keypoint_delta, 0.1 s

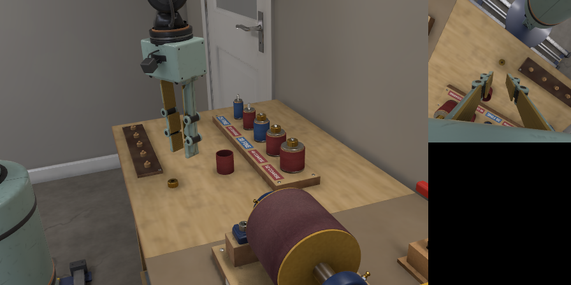R -96 404 910, 1 100 1, -69 0 72, 41. Base. Camera 1300, -3 41 91, 100 6 0

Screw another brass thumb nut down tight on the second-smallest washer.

R477505482501500500496500495 B500500500
